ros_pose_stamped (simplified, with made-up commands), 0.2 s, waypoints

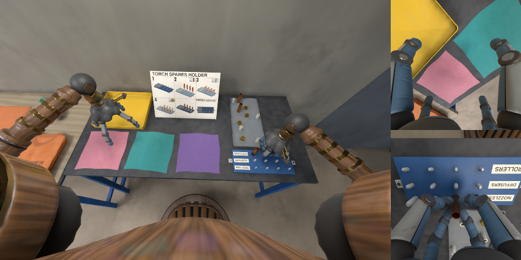R 447 -390 68, 0 0 -100, 71 71 0, 23, tips 0 -21 179, 21 0 179, 0 21 179, -20 0 179. L 528 442 168, 0 0 -100, 0 -100 0, 195, tips 0 110 179, 110 0 179, 0 -110 179, -110 0 179. Base. Camera 102 3 848, 51 2 -86, 3 -100 0
right_pose: {position: {x: 0.4465, y: -0.3903, z: 0.0684}, orientation: {x: 0.382, y: 0.924, z: 0.000, w: 0.002}}
right_gripper: {position: 0.0225}
right_thumb: {thumb_x: 0.0000, thumb_y: -0.0213, thumb_z: 0.1787}
right_index: {index_x: 0.0209, index_y: 0.0003, index_z: 0.1788}
right_middle: {middle_x: 0.0000, middle_y: 0.0208, middle_z: 0.1787}
right_ring: {ring_x: -0.0201, ring_y: 0.0001, ring_z: 0.1792}
left_pose: {position: {x: 0.5278, y: 0.4416, z: 0.1680}, orientation: {x: -1.000, y: 0.000, z: 0.001, w: 0.000}}
left_gripper: {position: 0.1954}
left_thumb: {thumb_x: 0.0000, thumb_y: 0.1098, thumb_z: 0.1788}
left_index: {index_x: 0.1098, index_y: 0.0000, index_z: 0.1788}
left_middle: {middle_x: 0.0000, middle_y: -0.1098, middle_z: 0.1788}
left_ring: {ring_x: -0.1098, ring_y: 0.0000, ring_z: 0.1788}
base: {forward: 0.0000, left: 0.0000, turn_left: 0.000}

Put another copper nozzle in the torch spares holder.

right_pose: {position: {x: 0.4465, y: -0.3902, z: 0.0681}, orientation: {x: 0.382, y: 0.924, z: 0.000, w: 0.001}}
right_gripper: {position: 0.0293}
right_thumb: {thumb_x: 0.0000, thumb_y: -0.0268, thumb_z: 0.1781}
right_index: {index_x: 0.0264, index_y: 0.0003, index_z: 0.1783}
right_middle: {middle_x: 0.0000, middle_y: 0.0263, middle_z: 0.1782}
right_ring: {ring_x: -0.0261, ring_y: 0.0001, ring_z: 0.1786}
left_pose: {position: {x: 0.5279, y: 0.4415, z: 0.1681}, orientation: {x: -1.000, y: 0.000, z: 0.000, w: 0.000}}
base: {forward: -0.0001, left: -0.0001, turn_left: 0.000}
